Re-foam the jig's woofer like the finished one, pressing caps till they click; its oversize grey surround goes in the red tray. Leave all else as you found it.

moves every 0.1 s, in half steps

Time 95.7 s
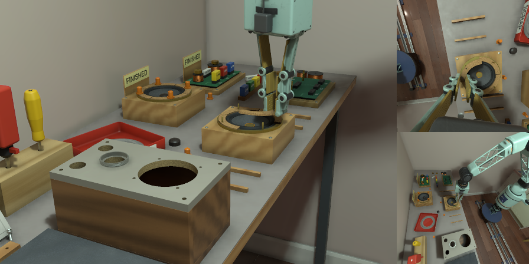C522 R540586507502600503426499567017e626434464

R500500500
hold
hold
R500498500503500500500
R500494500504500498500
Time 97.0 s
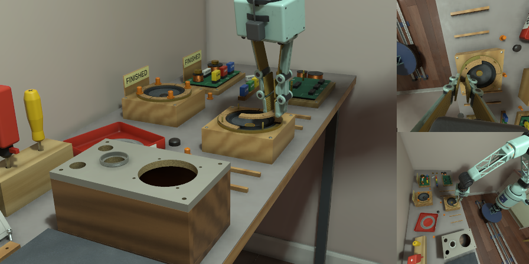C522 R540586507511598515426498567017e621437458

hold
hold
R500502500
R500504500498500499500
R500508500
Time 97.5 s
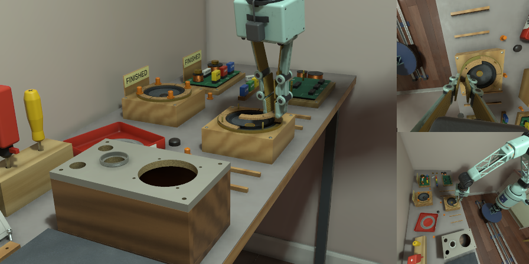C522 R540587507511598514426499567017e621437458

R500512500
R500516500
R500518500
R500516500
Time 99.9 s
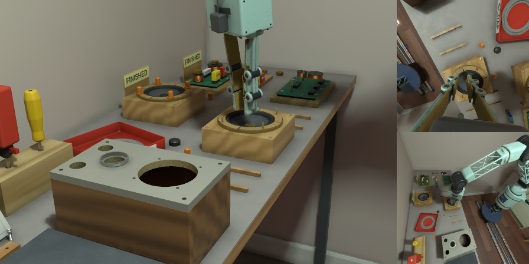C522 R521584505509599509446498584026e614447459

R414510490497534510500
R414516490497534510500
R414524490496534509500
R420534492496534509500
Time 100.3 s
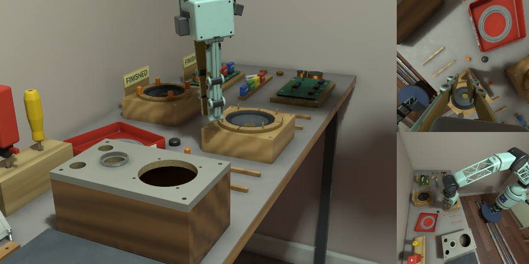C522 R503587503506600504470498595029e604464461

R428544493496532509500
R439550494496530509500
R455556496497526508500
R474548498497518508500
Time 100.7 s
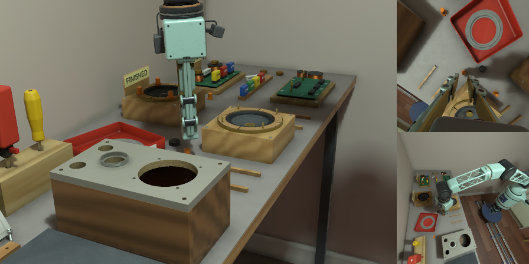C522 R491598502503600500491500600029e597483462

R487532500500510507500
R497518500
hold
hold
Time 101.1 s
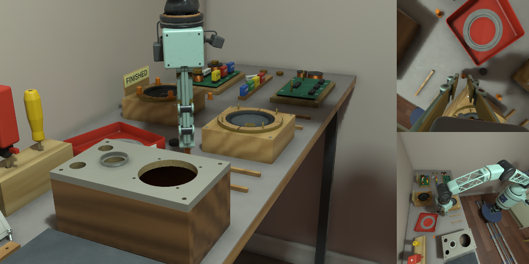C522 R490601502501600500494500600029e596484463

hold
R499506502
R499512502
R500522503
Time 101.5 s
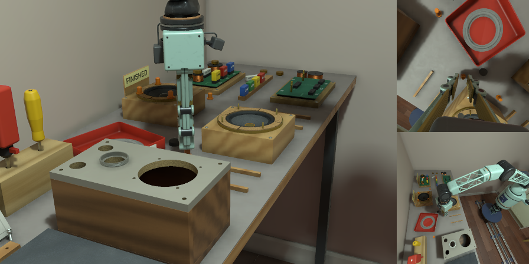C522 R490603502500600500494500600029e596484463

R500526503499502502500
R500526503
R499522502
R499516502
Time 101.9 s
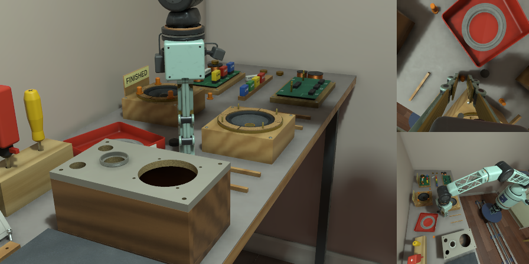C522 R490608502500600499495501600029e596487464

R500510500
hold
hold
hold
R500500500500500500479
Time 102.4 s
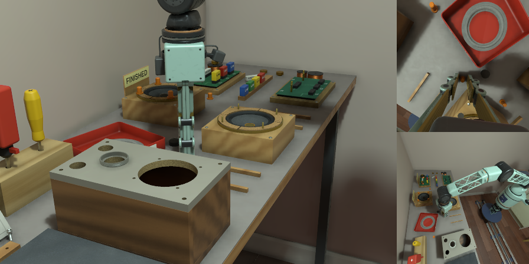C522 R490609502500600499495501600029e596487464

hold
hold
hold
hold
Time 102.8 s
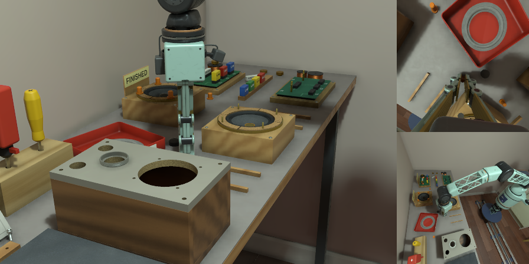C522 R490608502500600499495501600012e596487464

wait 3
R500496500
R500486500
R503462502
R509438504
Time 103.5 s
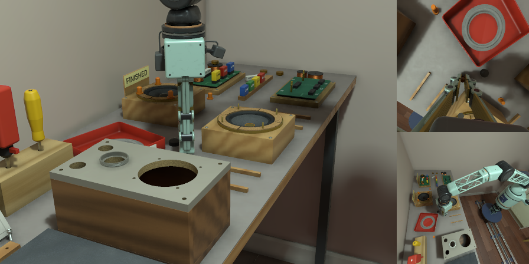C522 R490605503500600500495500600012e596485464

R522420511
R535418517
R555428527
R567444533
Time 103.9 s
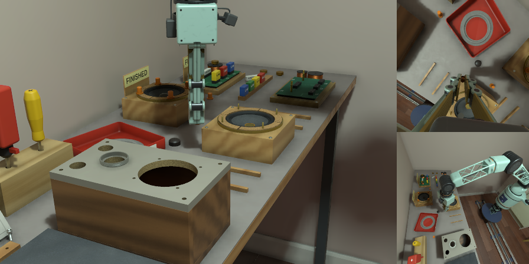C522 R498588506499600500495500600012e604468465

R566470532
R555492527
R534508515
R515512506
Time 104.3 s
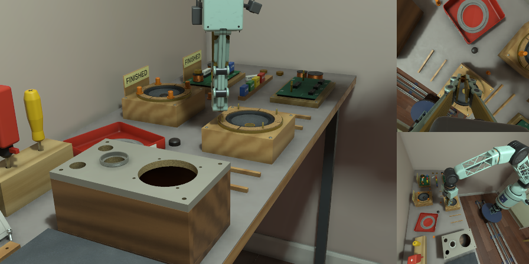C522 R510585512499600499495501600012e611457468

hold
R502504501
hold
hold
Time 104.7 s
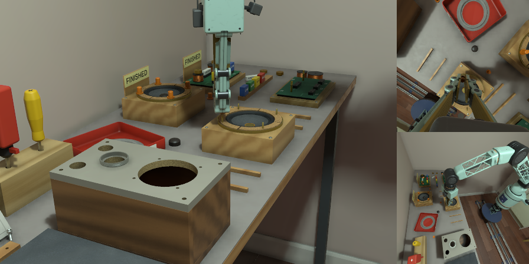C522 R511586512500600499494501600012e611457468

R500502500
R500504500
R500510500
R500514500
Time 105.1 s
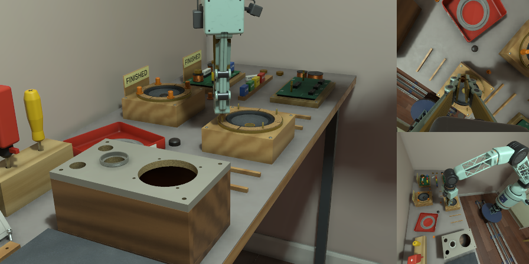C522 R511587512500600499495501600012e611458468

R500520500
R500522500
R499528502
R500530500
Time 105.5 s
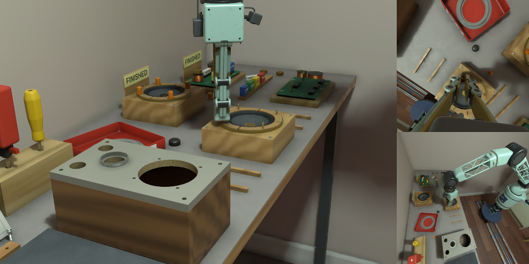C522 R510592512500600499495501600012e609460468

R500530500
R500540500
R499546502498500499500
R499548502
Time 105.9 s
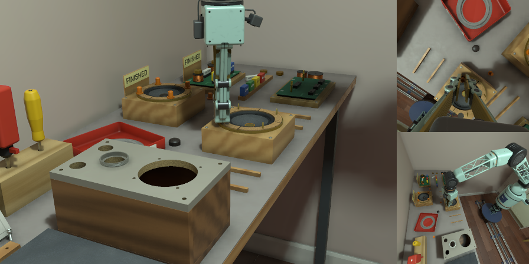C522 R511592512499600499494501600012e609461469

hold
R500550500
hold
hold
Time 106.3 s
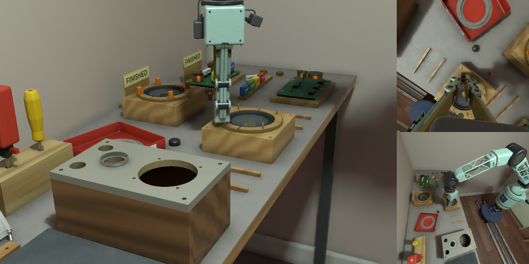C522 R511592512499600500494500600012e609460469

R499544502
R499536502
R500524500
R500512500
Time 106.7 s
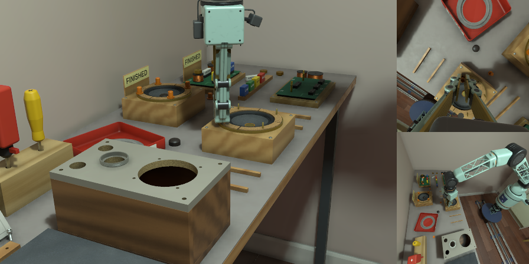C522 R511592512500600499494501600012e609460469

R500506500
R499500502498500499515
hold
hold
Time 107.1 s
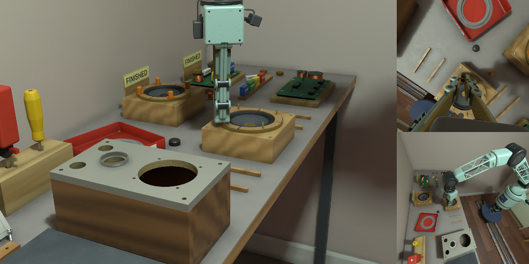C522 R510592512500600499494501600014e609460469

R500500500
hold
R500498500
R500498500
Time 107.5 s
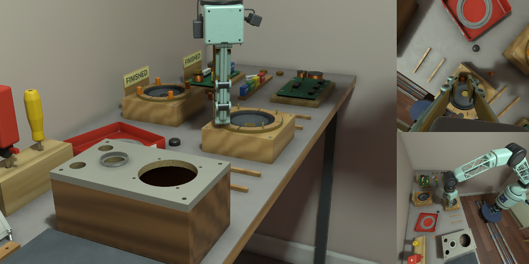C522 R510592512500600499494501600027e610460469

R500494500
R500484503500502500500
R498470509500506500500
R496462519500512500500
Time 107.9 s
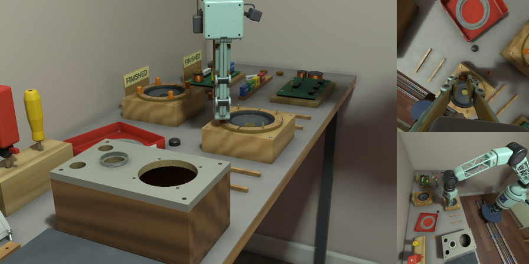C522 R510588513500600499496501600027e610459469

R493466540500520500500
R488480559500528500500
R484506571500532500500
R482528577500534500500
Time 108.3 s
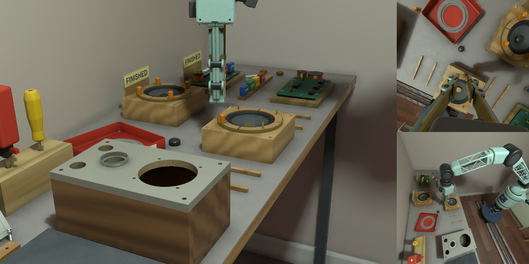C522 R508583524500600499515501599027e610465475

R483548575500534500500
R485558566502532501500
R487562553503528502500
R492558537503522502500
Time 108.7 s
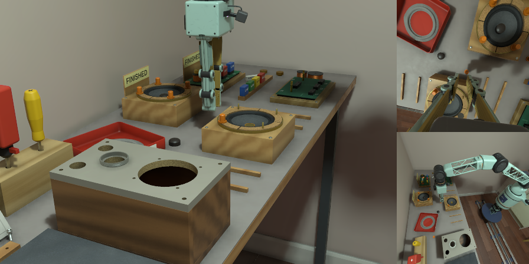C522 R505594538500600499538501592027e606484484

R493542520502514501500
R496526509502506501500
hold
R500502500
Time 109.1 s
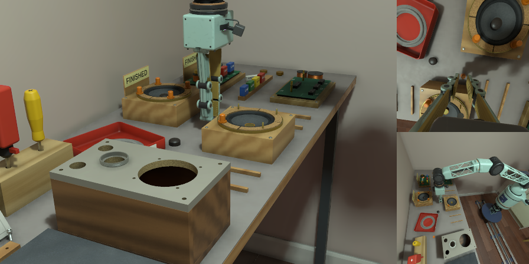C522 R504601541500600499544501590027e605490486

hold
hold
R500506500
R502512501503502500500
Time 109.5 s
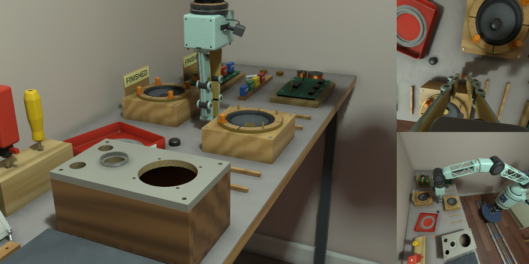C522 R504601541499600499544501590027e605489486

R502522501
R500526500
R500530500
R500524500
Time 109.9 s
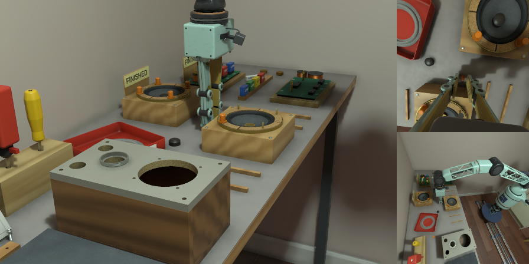C522 R505607541500600500545500589027e604491486

R500514500
R500510500
hold
hold
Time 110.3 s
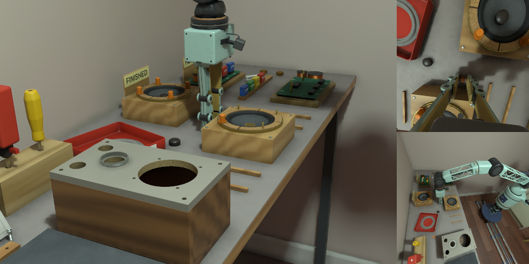C522 R505609541500600500545500589027e604492486

hold
R500500500500500500482
hold
hold
hold
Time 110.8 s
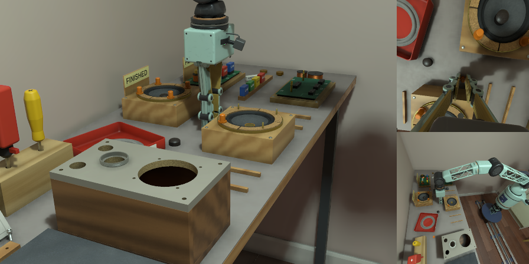C522 R505608541500600501545500589013e604492486

hold
hold
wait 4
R500496500
R502488501
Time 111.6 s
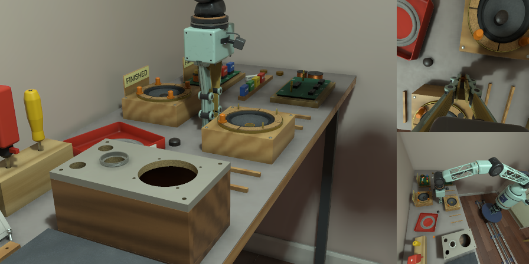C522 R505608541500600500545500589012e604492486

R503468500
R505448496
R517430490
R531424486
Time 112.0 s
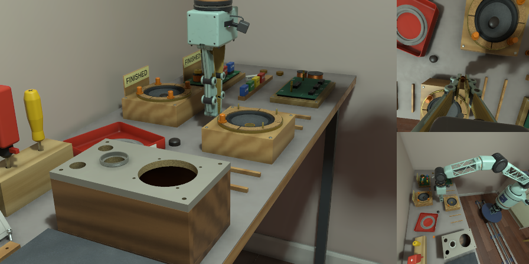C522 R507596540499600501545500589012e607483484

R546428479
R557440475
R555462477500500497500
R544482481
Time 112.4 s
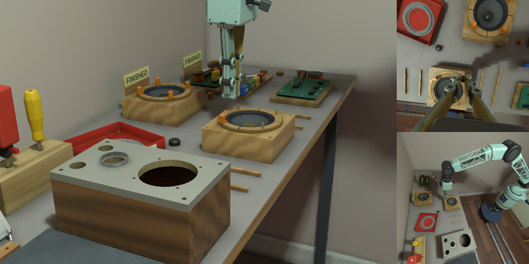C522 R518585535498600502545499589012e615460480

R527500488
R512506497
R503506500
hold
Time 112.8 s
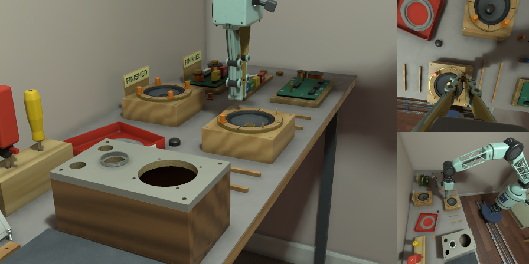C522 R521586534500600501545499589012e617457479

R500500500
hold
hold
R500502500
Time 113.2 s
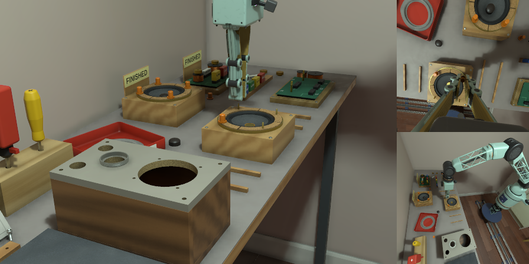C522 R521586534500600501545499589012e617457479

R500504500
R503510500
R503514500499500502500
R502518501
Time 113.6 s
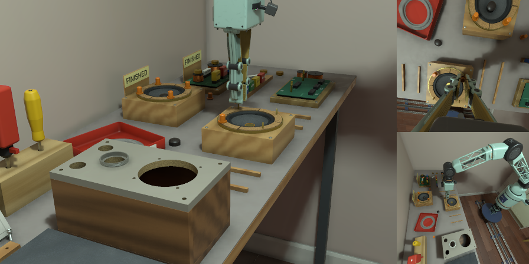C522 R522588534499600501545500589012e617457480

R500522500
R500528500
R500532500
R500530500
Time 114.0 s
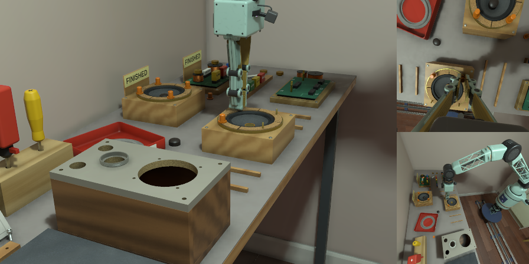C522 R521592534499600501545500589012e616459480

R500540500
R500546500
R500550500
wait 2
R500544500
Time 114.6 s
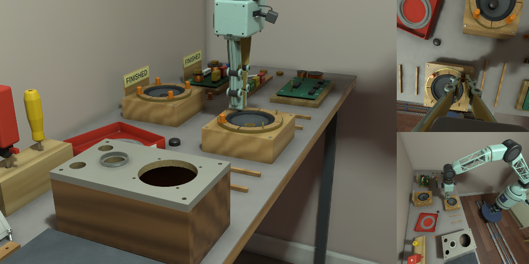C522 R521592534499600501545500589012e616460481

R502536501
R502524501
R500512500
R500506500
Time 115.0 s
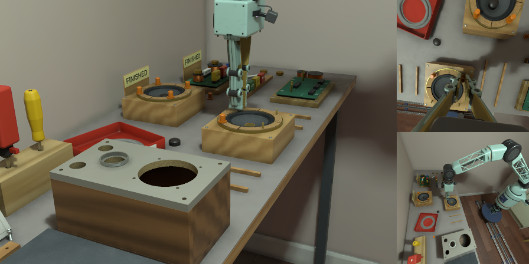C522 R521592534499600500545500589012e616459480

R500500500498502499514
hold
R502498501500500500500
hold
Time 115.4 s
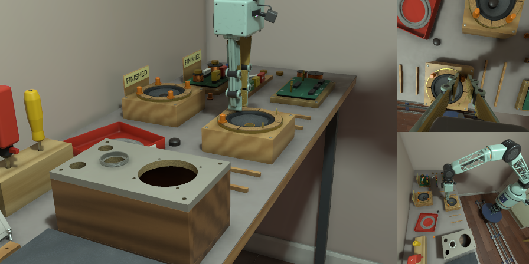C522 R522592534499600500545500589026e616459481

R500498500
R500494500
R499484502500502500500
R496468512504508501500
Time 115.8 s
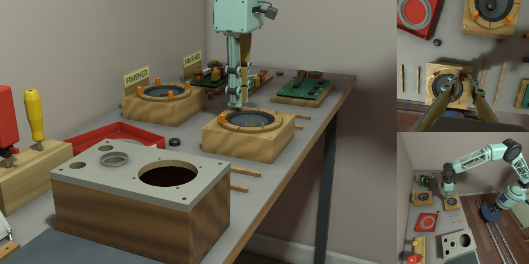C522 R521589534499600501546500589026e617458480

R494456528507514500500
R490454550510520503503
R484464574514526505500
R479480587517530508503
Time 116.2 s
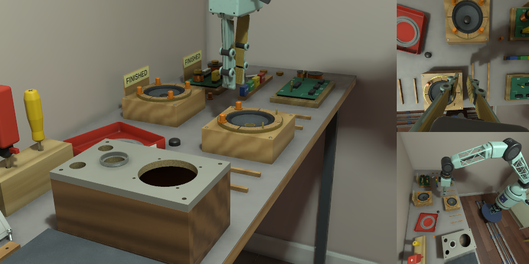C522 R519580547497600509561495579029e618458482

R476494595518530509500
R477506600518530509500
R476514605519532512500
R476520602520532513500
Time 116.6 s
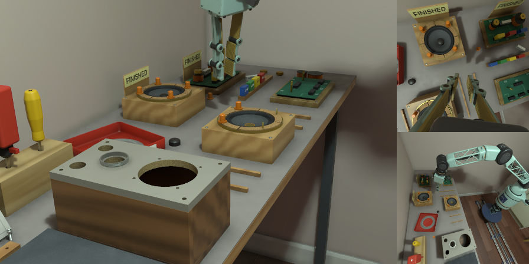C522 R514581569495598521578491562029e616469489

R475522599520530513500
R475528599519530514500
R478534599520530517500
R476540595521530518500
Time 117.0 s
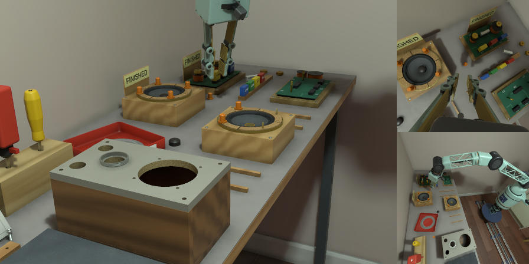C522 R510587590492594533591493541029e613485496

R476548588520528517500
R479552574518524516500
R484550558516518515500
R489538534513512510500
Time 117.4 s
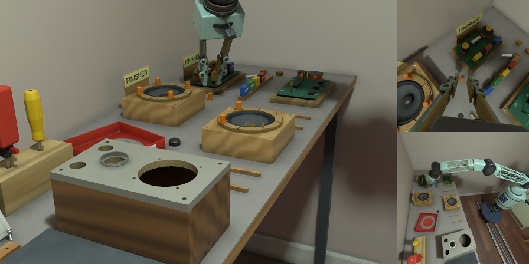C522 R506597604490590543597499524029e611502501

R492524517508506506500
R496512505
hold
hold
